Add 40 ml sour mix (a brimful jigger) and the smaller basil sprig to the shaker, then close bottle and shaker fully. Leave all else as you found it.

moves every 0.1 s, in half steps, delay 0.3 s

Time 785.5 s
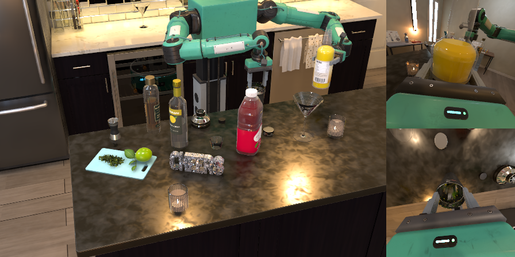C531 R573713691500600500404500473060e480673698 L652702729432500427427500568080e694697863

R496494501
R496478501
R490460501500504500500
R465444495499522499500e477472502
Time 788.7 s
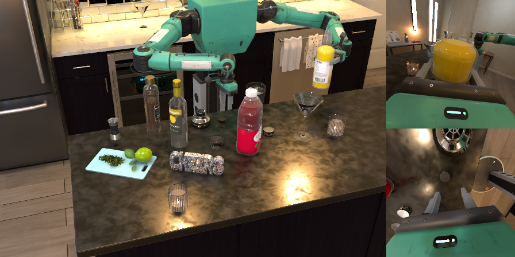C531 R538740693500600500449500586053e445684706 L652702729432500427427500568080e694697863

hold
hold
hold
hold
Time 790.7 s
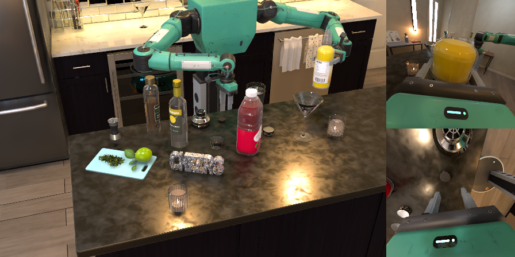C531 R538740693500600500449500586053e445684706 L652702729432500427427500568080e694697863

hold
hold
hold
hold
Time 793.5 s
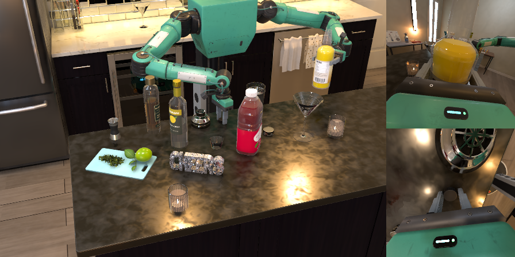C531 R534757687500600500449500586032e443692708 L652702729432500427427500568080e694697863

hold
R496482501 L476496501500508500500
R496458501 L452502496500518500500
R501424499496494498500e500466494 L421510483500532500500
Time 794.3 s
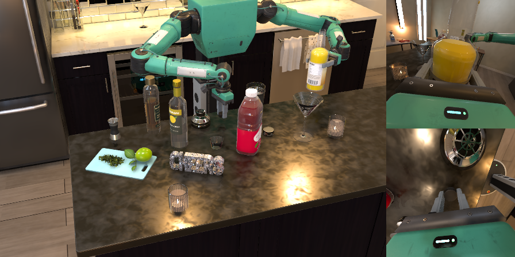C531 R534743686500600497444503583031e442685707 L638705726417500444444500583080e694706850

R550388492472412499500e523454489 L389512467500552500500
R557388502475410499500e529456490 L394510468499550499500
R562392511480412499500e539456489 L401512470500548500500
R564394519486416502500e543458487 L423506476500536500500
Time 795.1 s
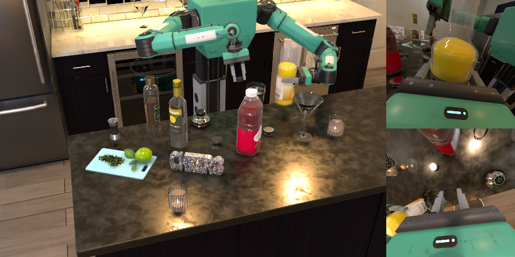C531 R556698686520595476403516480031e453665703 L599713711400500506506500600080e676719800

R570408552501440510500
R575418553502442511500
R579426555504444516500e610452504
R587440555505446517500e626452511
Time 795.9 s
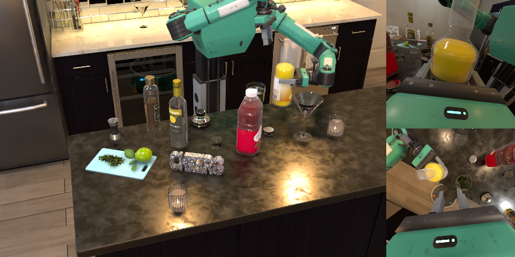C531 R589665706514599497452504412031e494645703 L598713711400500508508500600080e676719798

R546506517501482510500
R515502508498492504500
R499498501
hold
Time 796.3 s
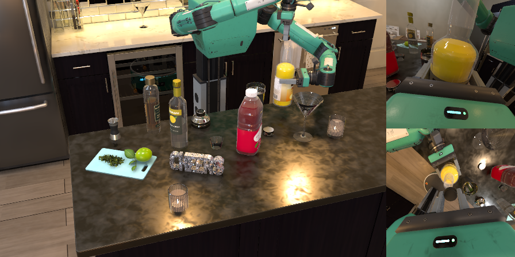C531 R606666712500600501473501404031e516639711 L599713711400500508508500600080e676719798

hold
hold
hold
R496498504
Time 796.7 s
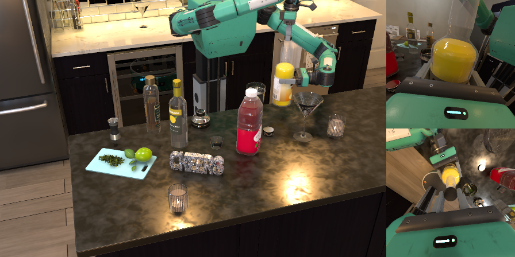C531 R606666711500600500473500404031e517639711 L598713711400500508508500600080e676719798

hold
hold
hold
hold
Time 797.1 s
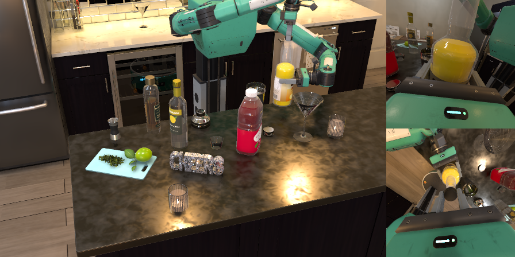C531 R607666711500600500473500404031e517639711 L599713711400500508508500600080e676719798

hold
hold
hold
L496494504
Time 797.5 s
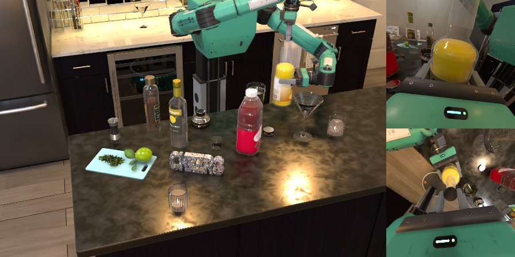C531 R607666711500600500473500404031e517639711 L599713711400500508508500600080e676719798

hold
hold
hold
L497494503
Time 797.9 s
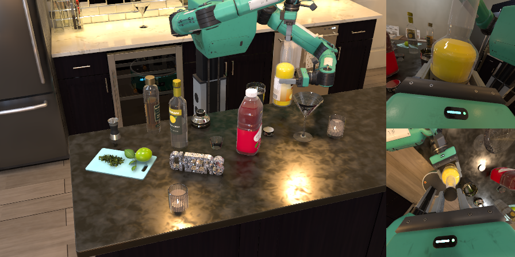C531 R607666711500600500473500404031e517639711 L599713711400500508508500600080e676719799

hold
hold
hold
hold
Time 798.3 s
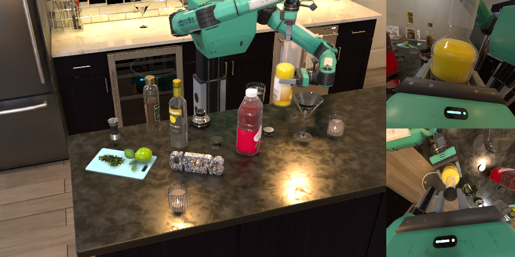C531 R607666711500600500473500404031e517639711 L599713711400500508508500600080e676719799

hold
hold
hold
hold
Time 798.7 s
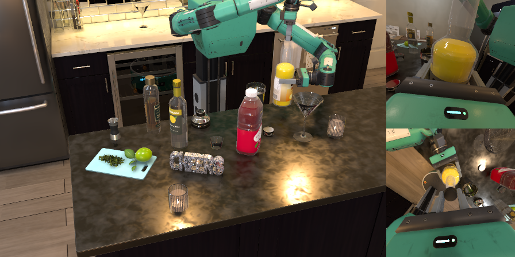C531 R607666711500600500473500404031e517639711 L599713711400500508508500600080e676719799

hold
hold
hold
hold
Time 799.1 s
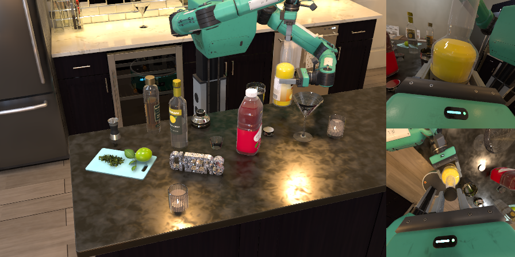C531 R607666711500600500473500404031e517639711 L599713711400500508508500600080e676719799

hold
hold
hold
hold
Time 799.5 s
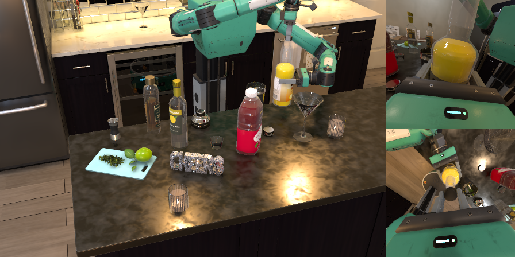C531 R607666711500600500473500404031e517639711 L599713711400500508508500600080e676719799

hold
hold
hold
hold
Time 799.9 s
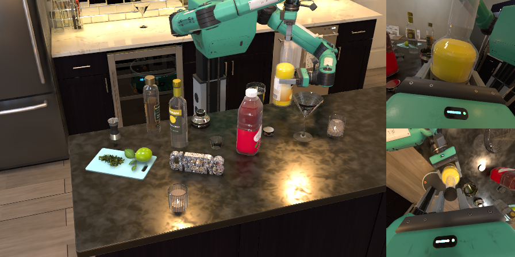C531 R607666711500600500473500404031e517639711 L599713711400500508508500600080e676719799

hold
hold
hold
hold
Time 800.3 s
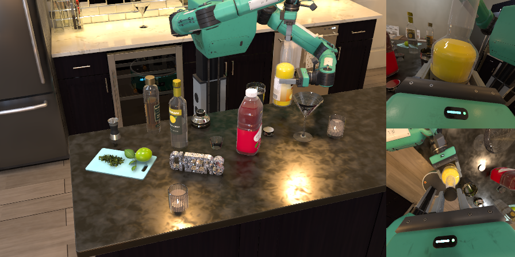C531 R607666711500600500473500404031e517639711 L599713711400500508508500600080e676719799

hold
hold
hold
R496500504497500500500
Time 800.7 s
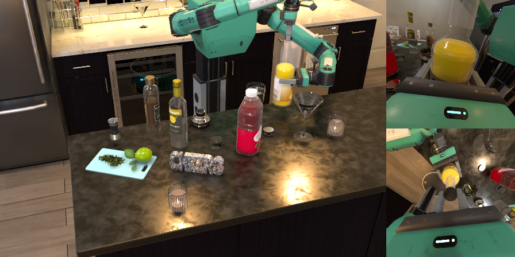C531 R607666711500600500473500404031e517639711 L599713711400500508508500600080e676719799

R497508511482500501500
R497518517463500502500
R497524517453498503500
R496524507456498503500
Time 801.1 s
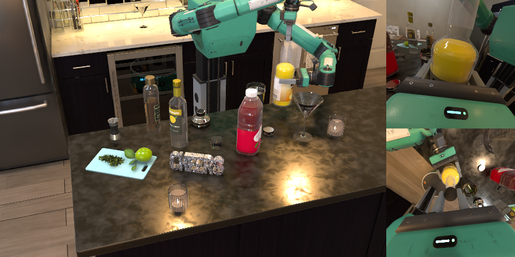C531 R607667711500600498473498404031e517639711 L599713711400500508508500600080e676719799

R495516491472500502500e501486507
R494508479
R494502481501500499500
R495502491510500499500
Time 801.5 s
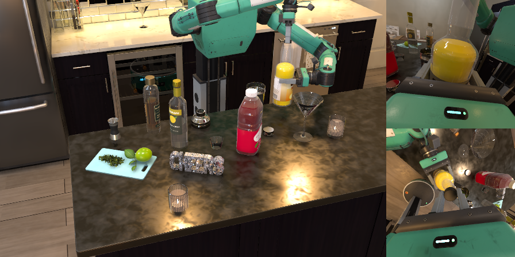C531 R607672713498594467474467409031e517634714 L599713712400500508508500600080e676719799

R494502500523500498500
R496502504535500497500
R496506504540500496500
R496508504537500496500
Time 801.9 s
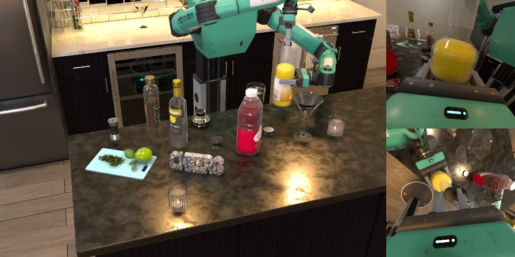C531 R607673710498596471474472408031e516635713 L599713711400500507507498600081e676719798

R497508506526500498500
R496504507
R495502510503500500500
hold
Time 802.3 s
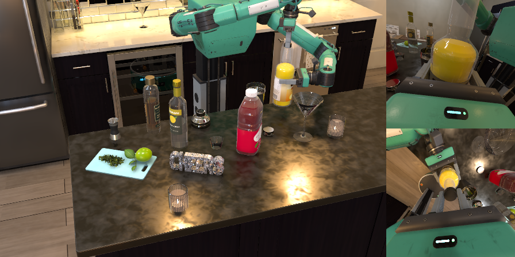C531 R607674710500600499474499404032e516643709 L599713711400500508508498600080e676719798

hold
hold
R496504501503522500500 L496492498497496500500
R496504504503550500500e503496503 L497492500497492500500
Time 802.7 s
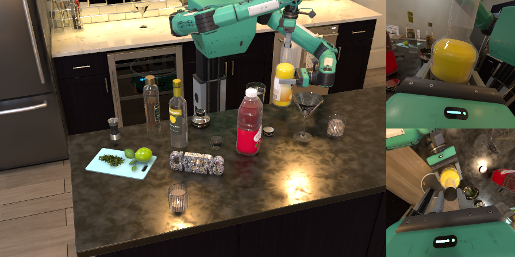C531 R607674711500600498474499404032e516643709 L599713712400500508508499600080e676719799

R496504507503578500500 L496490501497490500500
R496502507503600500500e498488504 L496488501497488500500
R496502507503612500500e498488504 L496490501497484500500
R496504504501614499500e500490503 L496490498497484500500
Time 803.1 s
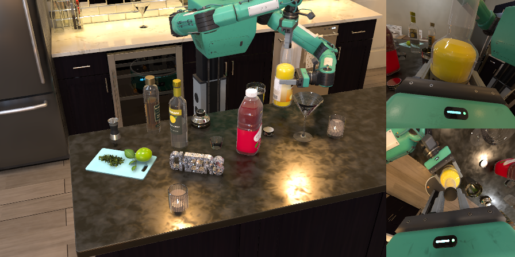C531 R607674711500600499445499417032e516642710 L599713711400500503503499600080e677719801

R496504504501614499500 L496492498497484500500
R497502503501614499500e500488506 L496490498496486501500
R497504503501614499500 L496490501497486500500
R498504504499614499500e498484507 L496490501497486500500
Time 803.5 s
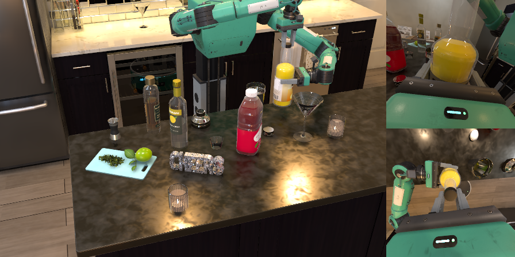C531 R607674711499600499404499472032e515638711 L599713711400501493493499600080e678719804

R497504506499614499500 L496490501496484501500
R497504503499614499500e500482508 L496490501496484501500
R496504501499614499500 L496490501499486501500
R496504501499614499500e500480511 L496490501499486501500
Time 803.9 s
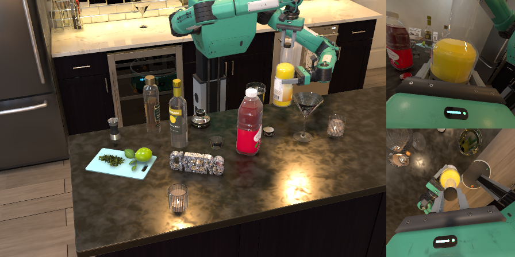C531 R607675711499600500420499559032e514633713 L599713710402501481481500598080e681720810

R496504501497614500500 L496490498497486500500
R496502501497614500500e502476514 L497490500497486500500
R497502503497614500500 L496490501499486501500
R496504501497614500500e504476516 L497492503499484501500
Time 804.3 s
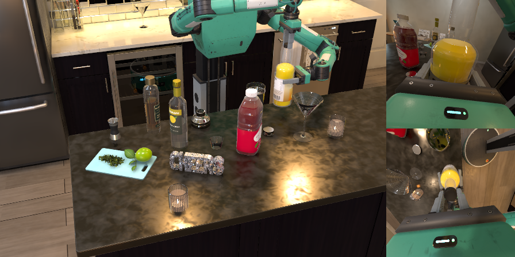C531 R607675711500600501478499598032e514630714 L599713709404501472472499596080e682720813

R496504501496614501500 L499492501497484500500
R496504501497614503500e508474520 L499492501497486500500
R496504501497614503500 L496492501497486500500
R494502503497614503500e511472523 L499492501499484499500
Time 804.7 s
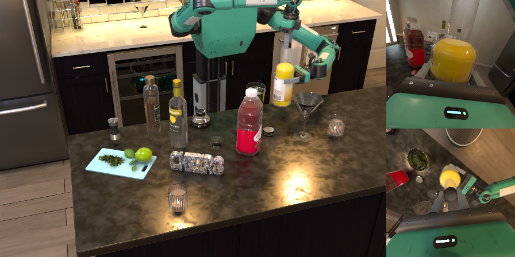C531 R607675711501600501564498577032e513623718 L599713708408500460460499592080e683721817

R494502503497614503500 L499492501497484497500
R494502503497614503500e513474529 L499490501496486498500
R494504503498614504500 L496492501497486500500
R494502503500614503500 L499492501497484497500
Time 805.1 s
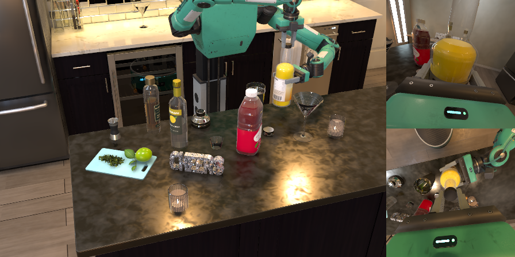C531 R607675711501600501599499516032e513618722 L600713708413500451451499587080e684721820

R494502503500614503500 L500492500497484497500
R494502503500610503500 L500492500496486498500
R494504503500590503500 L499492501496488498500
R494502503501568501500 L499492501496490498500
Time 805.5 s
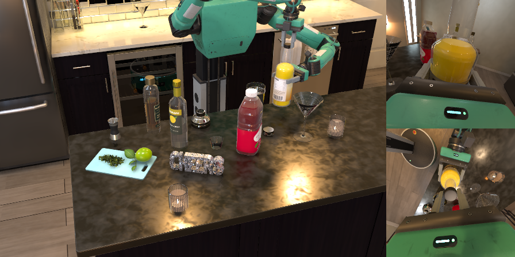C531 R607675711501600500573499431032e514611728 L600713707419501441441498581080e686719823

R494502503501540501500
R494502503500520500500
hold
hold
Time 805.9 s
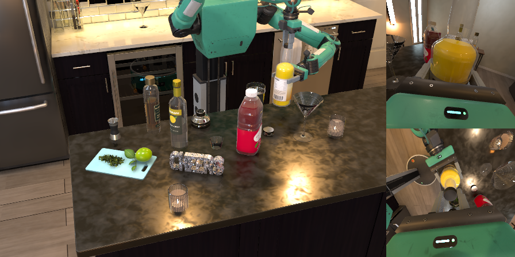C531 R607675711500600500536500407032e515609731 L600713707421501438438498579080e687718824

R497500503500508500528
R497498503
hold
R496494504 L496496504499498499500
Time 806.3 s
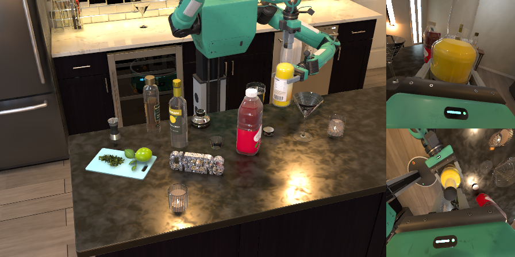C531 R607675711500600500534500406032e515608732 L600713707421500439439498579080e686719824

R494478503
R490460501500498500500
R469440499500482500500
R442430497501464499500
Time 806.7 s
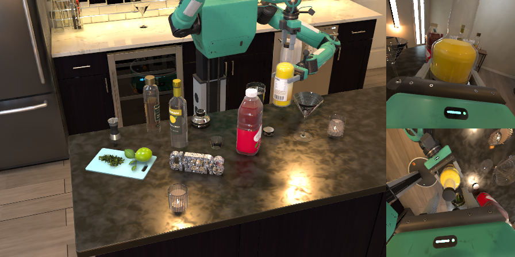C531 R607674711500600500531500405060e516608732 L600713707423500436436500577080e687718824

R408450490501442499500e416490477
R385482482501426499500e396502465 L496494501
R382514473501424499500e395522455 L503496494500498500500
R392538467503432500503e405538452 L513500485
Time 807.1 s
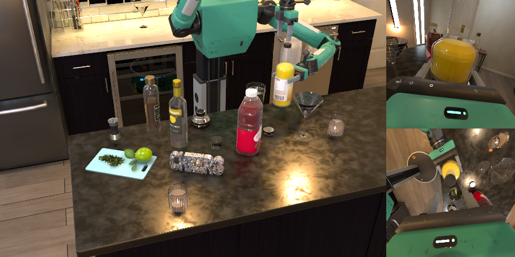C531 R597662710500600500553500415060e504605730 L600713707423500436436500577080e687718824

R408562460503444500500e422548452 L534504471500494500500
R419576455504452502500e434554455 L545512463500492500500
R422582455503456500500 L538530470
R421582456503458500504 L520542484500496500500
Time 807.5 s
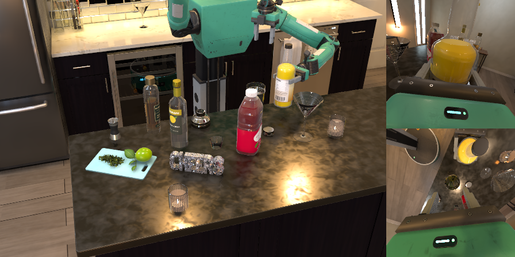C531 R574669702501600501587500450063e483611721 L604714704424500435435500576080e686719824

R419580458501460499500 L506538495
R418580459501460499500e443558474 L499520501
R419582458500458500500e445554480 L496508504
R421582459500458500503e445556483 L496502504
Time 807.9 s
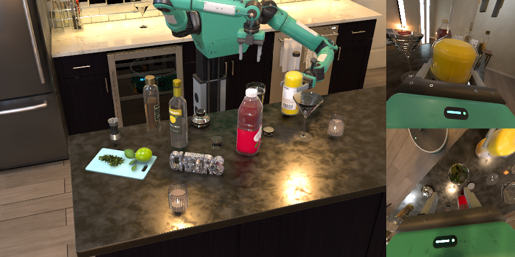C531 R559687692500600503598501480067e468623714 L610722699427500432432500573080e683725824

R422582458499460499500e444558487 L497500503
R422582458499460499500e445558491
R421584459499460499500e448558494
R422582461499460499500e451556497
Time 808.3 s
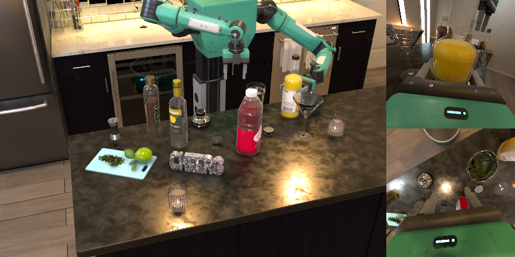C531 R545702684500600503600500506070e459631711 L610724699427500432432500573080e682726824

R422580463499462499500e453554500
R428576466496464498500e459548503
R443558474496472498500e472536502
R462538483497482500500
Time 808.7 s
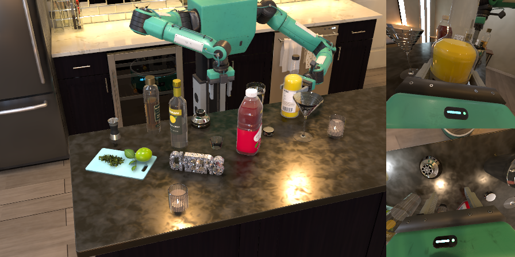C531 R527723673500600502593499538070e444646711 L610724699427501432432500573080e682726824

R483516494499490501500
hold
hold
hold
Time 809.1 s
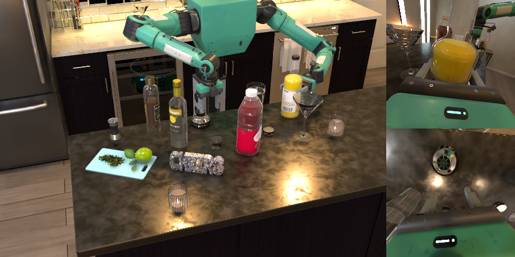C531 R518732669500600501586500551070e439651711 L610724699427501432432500573080e682726824

hold
R501496501
R503496503
hold
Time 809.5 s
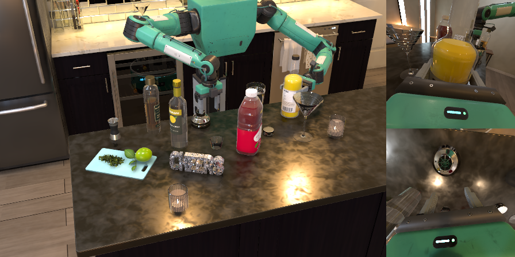C531 R518732669500600500586500552070e439651711 L610724699427501432432500573080e682726824

R500498503
hold
hold
L498500504499500501529
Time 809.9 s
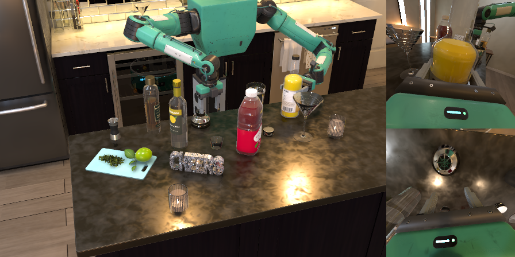C531 R518732669500600500586500552070e439651711 L610724699427501432432500573080e682726824

L497498506
hold
L501496504
L512498513
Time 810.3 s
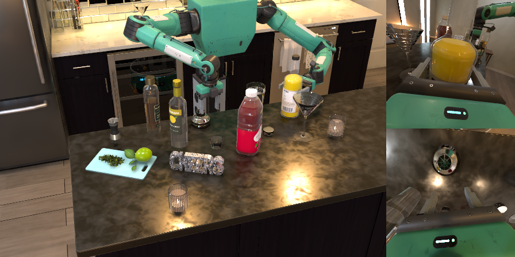C531 R518732669500600500586500552070e439651711 L609724699427500432432500573106e682726824

L529498528
L551498551e518488554
L567496572500498500500
L564500583506490495500
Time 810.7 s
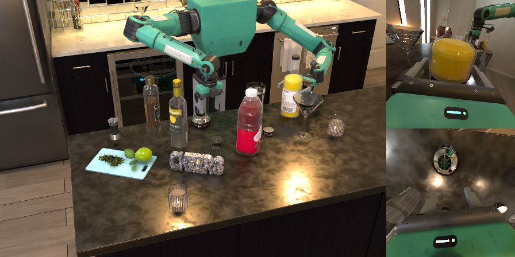C531 R518732669500600500586500552070e439651711 L611724700427500432432500573109e682726826

L542502586512480492500
L494510582512470492500
L446520577509464495500
L416518565503466500500
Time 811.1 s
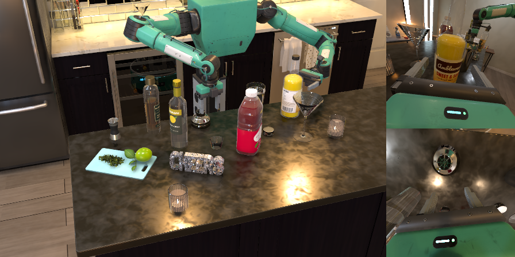C531 R519732669500600500586500552070e439651711 L624724715431504428428500570109e687721841

L404514549497468506500
L394512525493470507500e481556447
L392508502493472504500e460592419
L392508478494472503500e441608393
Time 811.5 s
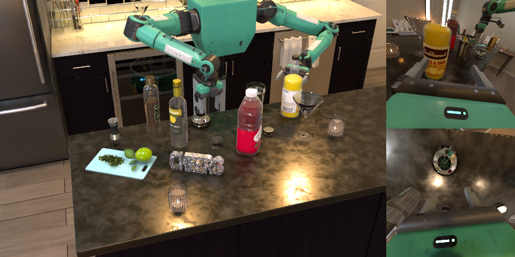C531 R518732669500600500586500551070e439651711 L610728731452508412412498548109e692711852

L397508460494472500500
L404504444494474497500
L417506438496476496500
L441502446496480498500
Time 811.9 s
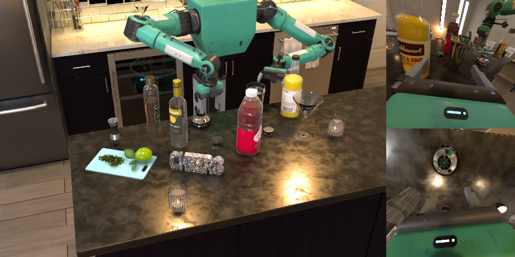C531 R519732669500600500586500552070e439651711 L588730727471502404404498529109e680732832

L466502463496486498500
L486500485
L497498500500498500500
hold
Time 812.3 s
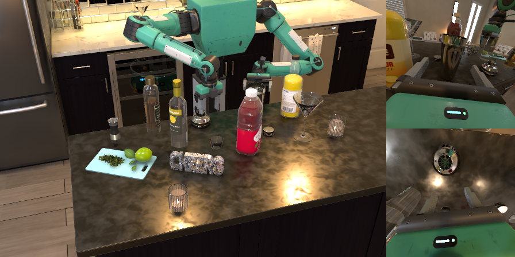C531 R518732668500600500586500552070e439651711 L574731715485500401401500515109e663746815

hold
hold
hold
hold
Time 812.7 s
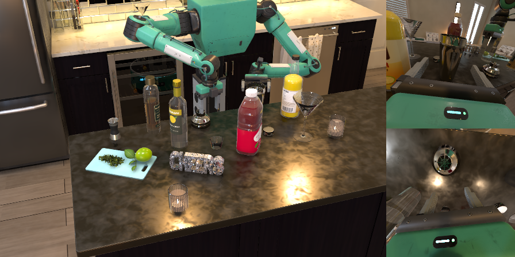C531 R518732669500600500586500552070e439651711 L574731715486500401401500514109e662746814

hold
hold
hold
L504500502
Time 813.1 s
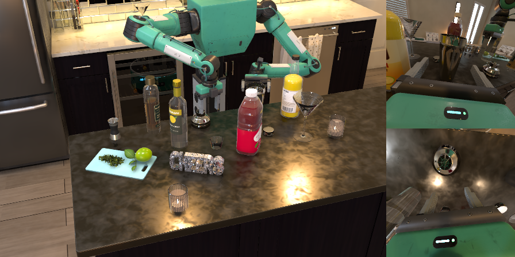C531 R518732669500600500586500552070e439651711 L574731715486500401401500514109e662746814

L506500503
hold
hold
hold
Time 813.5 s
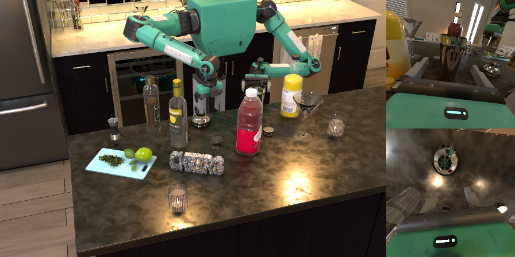C531 R518732669500600500586500552070e439651711 L574731715486500401401500514109e662746814

L498498489
R500498506 L494498470
R491504520 L491498446
R478510537499500499500 L488498432
